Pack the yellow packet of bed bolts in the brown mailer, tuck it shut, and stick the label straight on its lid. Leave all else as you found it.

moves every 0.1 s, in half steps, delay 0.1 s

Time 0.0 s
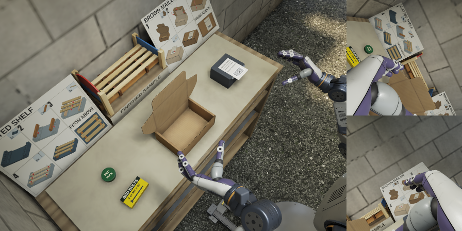C559 R592706428401513500494462592096t515488623i521606624m504606625r487607622l472604602e678777374 L507669329489508599594468513096t515512623i521394624m504394625r487393622l472396602e510720238

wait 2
Ri501500500r500489501l500498501
Ri502500500m501500500r500458494l502476507
Ri502500500m502500500r502437467l506446496
Rm502500500r503450448l507439468
Rr502477457l505462455
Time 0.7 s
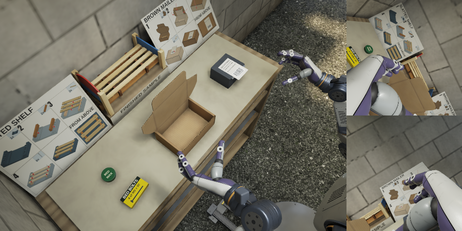C559 R592706428401513500494462592096t515488623i523605624m505606625r488550602l476562605e678777374 L507669329489508599594468513096t515512623i521394624m504394625r487393622l472396602e510720238

Rl501489465
Rl500500486
Rr500500498l500502495
Rr500500498l500501497
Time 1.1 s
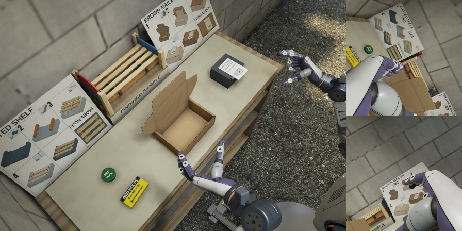C559 R592706429401513500495462592096t515488623i523606624m506606625r490539570l478539562e678777374 L507669329489508599594468513096t515512623i521394624m504394625r487393622l472396602e510720238

Rr500500498 Li501500500r500511501l500502501
Rr500500498l501500499 Li502500500m501500500r500542494l502524507
Rl501500499 Li502500500m502500500r502563467l506554496
Lr503551448l507561468
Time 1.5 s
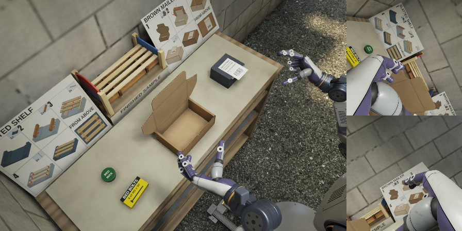C559 R592706429401513500494462592096t515488623i523606624m506606625r490539568l479539560e678777374 L507669329489508599594468513096t515512623i523395624m505394625r488438613l474424609e510720238

Rr500501499 Lr502523457l505538455
Ll501511465
Rr500501499 Ll500500486
Lr500500498l500498495
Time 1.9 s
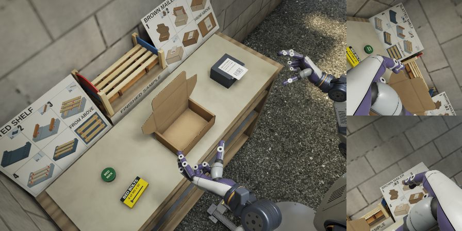C559 R592706429401513500494462592096t515488623i523606624m506606625r490540567l479539560e678777374 L507669329489508599594468513096t515512623i523394624m506394625r490461570l478462563e510720238

L492508498498502502500r500500498l500499497
L480518495494506504500r500500498
L463536490486512507500r500500498l501500499
L447552487483518511500l501500499
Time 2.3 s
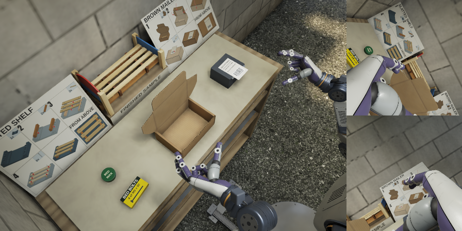C559 R592706429401513500494462592096t515488623i523606624m506606625r490540567l479539560e678777374 L505671329491510599595470512096t515512623i523394624m506394625r490461568l478461560e512721236

L435564486479522513500r500500498
L429568486477524513500r500499499
L429568486475524514500r500499499
L429570486475522516500
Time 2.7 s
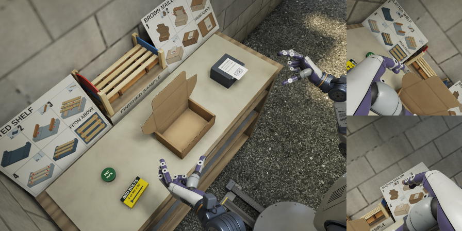C559 R592706428401513500494462592096t515488623i523606624m506606625r490540567l479539560e678777374 L493684326505525597598480500096t515512623i523394624m506394625r490460567l479461560e520727223

L429572484475522516500
L429570484475524516500
L427570486475524516500
L429570488475524516500
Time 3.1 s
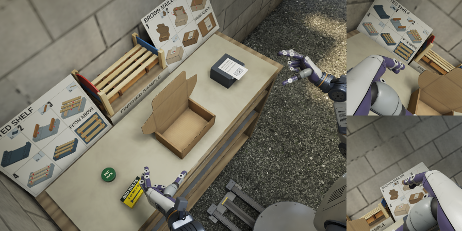C559 R592706428401513500494462592096t515488623i523606624m506606625r490540567l479539560e678777374 L479699323517542589598489487096t515512623i523394624m506394625r490460566l479461560e524729218

L429570488475522516500
L429570486475522516500
L429570486475524516500
L431570488475524516500
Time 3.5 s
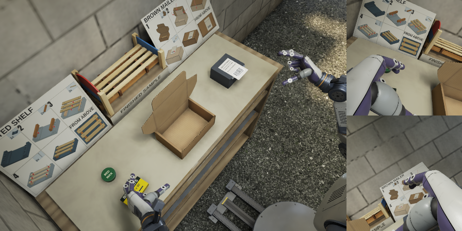C559 R592706428401513500495462592096t515488623i523606624m506606625r490540567l479539560e678777374 L463716320526561575595496470096t515512623i523394624m506394625r490460566l479461560e521728221

L431570490477524515500
L431572490475522516500
L433570488475522516500
L435566488477522515500
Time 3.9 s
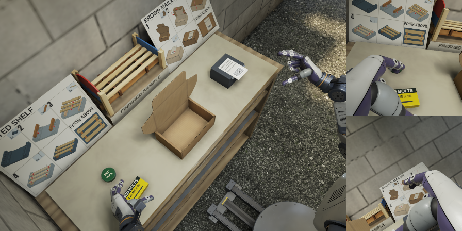C559 R592706429401513500495462592096t515488623i523606624m506606625r490540567l479539560e677777374 L449730317530575559589499455096t515512623i523394624m506394625r490460566l479461560e516729231

L445556491481520513500
L458544495485514511500
L474526496488508507500
hold
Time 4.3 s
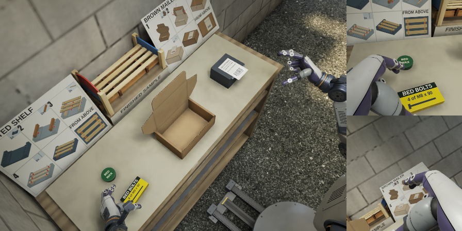C559 R592706429401513500495462592096t515488623i523606624m506606625r490540567l479539560e677777374 L441740315531582547584500445096t515512623i523394624m506394625r490460566l479461560e513728240

L498502500
hold
hold
L502510506t500495501i500508501m500505500
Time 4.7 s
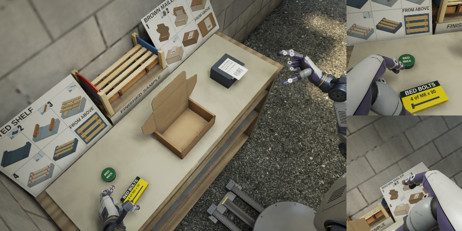C559 R592706428401513500494462592096t515488623i523606624m506606625r490540567l479539560e678777374 L440740315531583547584500445096t515512623i523394624m506394625r490460566l479461560e513728240

L507520512
L511536521t500494501i501507501m500505500
L516544525t500493500i501505500m500505500
L516548527t500494500i500505500m500505500
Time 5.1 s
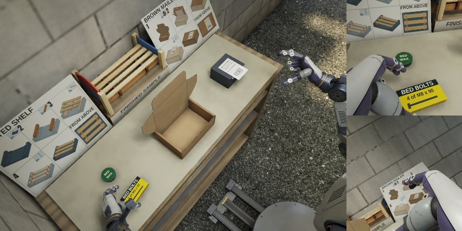C559 R592706428401513500494462592096t515488623i523606624m506606625r490540567l479539560e678777374 L442745318531583547584500445090t515506624i524403626m506399625r490460566l479461560e513730240

L516544525t500495500i500504500m500505500
L513538523t500494500i500504500m500505500
L513534519t500494500i500505500m500505500
L509524515t500494500m500505500
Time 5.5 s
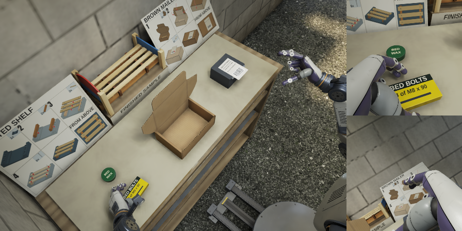C559 R592706429401513500494462592096t515488623i523606624m506606625r490540567l479539560e678777374 L445754323531583547584500445075t515498624i524409626m506406625r490460566l479461560e515734241

L507518510t500495500i500504500m500505500
L502510506t500495500i500505500m501505500
Lt500495500m501505500
Lt500495500i500505500m500505500
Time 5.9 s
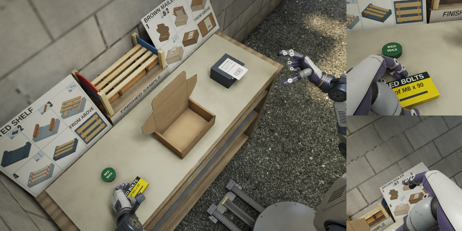C559 R592706428401513500494462592096t515488623i523606624m506606625r490540567l479539560e678777374 L446757325530583547584500445062t515491624i524416625m507412625r490460566l479461560e516736241

Lt500495500i500505500m500505500
Lt500496500i500505500m499505500
Lt500496500i500501500m500505500
Lt500501500m500505500
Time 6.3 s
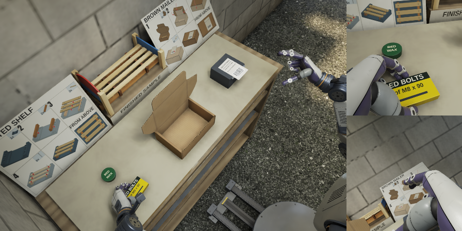C559 R592706429401513500494462592096t515488623i523606624m506606625r490540567l479539560e678777374 L446757325530583547584500445055t515487624i524419626m507415625r490460566l479461560e516736241

Lm500505500
Lm499505500
Lm499505500
Li500500499m499505500
Li500500499m500505500
Lt500495500i500503500m500503499r500500499
Lt501486499i499507500m499506498r500500497l500500498
Lt501479497i499510500m499510498
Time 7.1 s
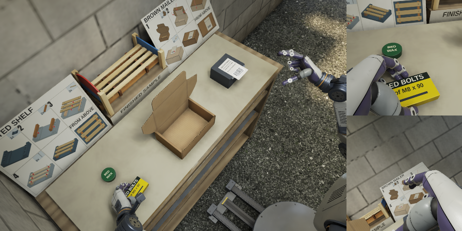C559 R592706429401513500494462592096t515488623i523606624m506606625r490540567l479539560e678777374 L446757325530583547584500445053t515487624i524419625m507419626r490460566l479461560e516736241

Lt501479497i499511499m499511498r500500497l501500497
Lt501479496i499512498m499513497r500500497
Lr500500497l501499498
R494498498502500498500t500509501i500488501m500491500 L500496500i499512499r500500497l500500498
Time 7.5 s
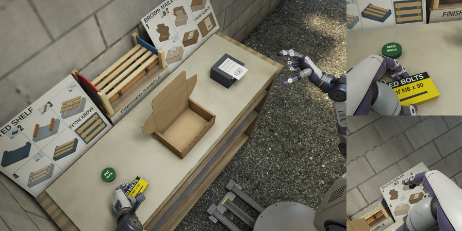C559 R592706429401513500495462592096t515488623i523606624m506606625r490540567l479539560e678777374 L446757325530583547584500445049t515485624i523420625m506420625r490460562l479460556e516736241

R480492495504500492500t500512501i500485501m500488500 L500486498m500512498r500500497l500500498
R459484492507498486500t500513501i501487500m500488500 L502468500
R439478488511496477500t500512500i501489500m500488500 L502450504t502478496r500499497l500499498
R425472486514496471500t500512500i500495500m500488500 L511440513500502500500
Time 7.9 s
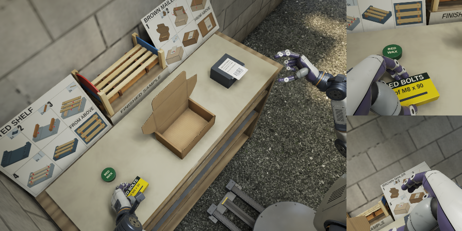C559 R585703427403522499490458590072t515503624i524588625m506592625r490540567l479539560e672775382 L446752325531583547584500445049t515485624i523421625m507420625r490460559l479460554e515735241

R415468483516496467500t500505500i500495500m500494500 L526442530500504500500
R411466483518496465500t500505500i500496500m500495500 L543448546500506500500r500499499l500499498
R413468481518496465500t500507500i500496500m500497500r500500499 L556456561500510500500
R413466481518496465500t500501500i500498500 L564458568500510500500
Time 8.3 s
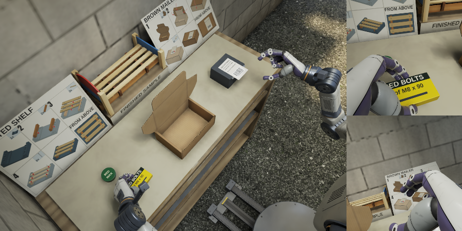C559 R570699424409542500478453585058t515510624i524583625m506584625r490540566l479539560e660766397 L452742331532583546582500443049t515485624i523421625m507420625r490459557l478459552e514733243

R413468481518496465500t500508499i500495499m500495499l500500499 L566460572502510500500r499499499
R411468481518496465500t500499500i500501500m500499500l500499500 L568464572502510500500
R411468481516496465500i500501500 L569466574502510500500
R411466481516496467500l500500501 L567472574500508500500
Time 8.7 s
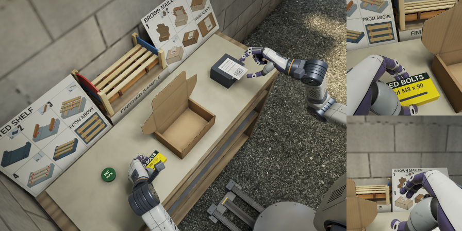C559 R551693421424565504462450578052t515514624i524581625m506581625r490540566l479539559e638746411 L467734347535583543577500437049t515485624i523421625m507420625r490458556l478458551e512733251

R411466479518496467500 L567480580500506500500
R411468479518496467500 L565488582500504500500
R409470479518496465500 L563496584
R407470480516496465500e423398491 L563500584
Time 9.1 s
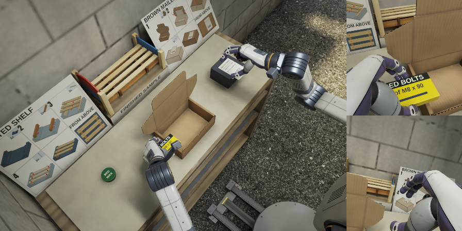C559 R535687418439578510450452572054t515512624i524582625m506581625r490540566l478539560e625732413 L479732361536583542576500434049t515485624i523421625m507420625r490458556l478458551e512734259

R409470479516496467500e440388494 L563500584
R411470479516496467500e449378491 L563500584
R413470481516496469500e449382477 L563500582
R421472483514496473500 L554500573
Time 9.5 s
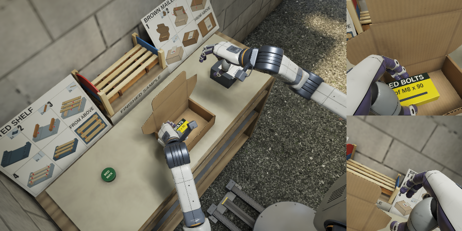C559 R516681414462590520436459565054t515512624i524582625m506581625r490540566l478539560e608703410 L494732380537583542575500434049t515485624i523421625m507420625r490458556l478458551e514735275

R437480486511496479500 L541500556
R457488489509496485500 L528500536
R478494493 L515498519
hold
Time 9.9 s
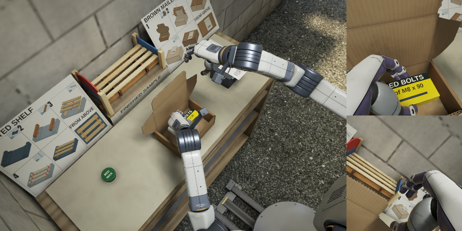C559 R507678412472593525430463561054t515512624i524582625m506581625r490540566l478539560e601693403 L500732389537583542575500434049t515485624i523421625m507420625r490458556l478458551e515735282

hold
hold
L496512504
L495524512e502504502
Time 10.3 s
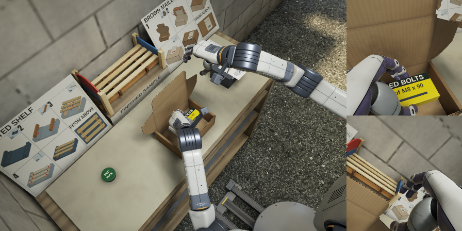C559 R507678412472593525430462561054t515512624i524582625m506581625r490540566l478539560e601693404 L500733389536583542575500434049t515485624i523421625m507420625r490458556l478458551e515736282

L495544518e506512502
L495556518
L495570512
L498570506
